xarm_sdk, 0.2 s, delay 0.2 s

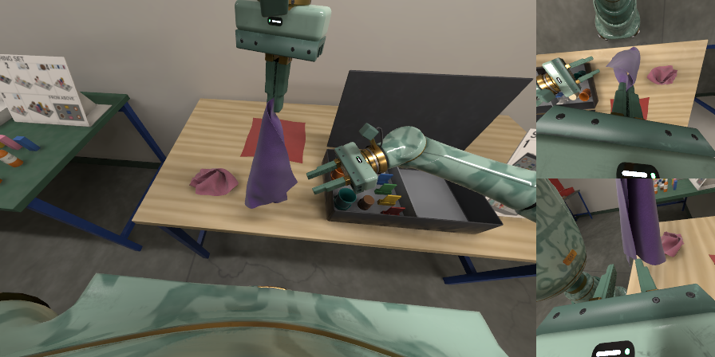R 376 -87 242, -26 89 -37, 96 28 -1, 34. L 402 18 431, -13 4 -99, 32 95 0, 2. Base. Head 5 55. Camera 124 6 606, 57 5 -82, 9 -100 0
right.set_servo_cartesian([375.8, -86.8, 242.0, -178.7, -68.0, 105.2])
right.set_gripper_position(264)
left.set_servo_cartesian([402.2, 18.0, 431.3, 180.0, -7.7, 161.6])
left.set_gripper_position(14)
base.move(0.0, 0.0, 0.0)
head.move(4.9, 55.0)

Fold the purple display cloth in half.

left.set_servo_cartesian([402.2, 18.0, 431.3, 180.0, -7.8, 161.5])
left.set_gripper_position(0)
base.move(0.0, 0.1, 0.0)
head.move(4.8, 55.0)
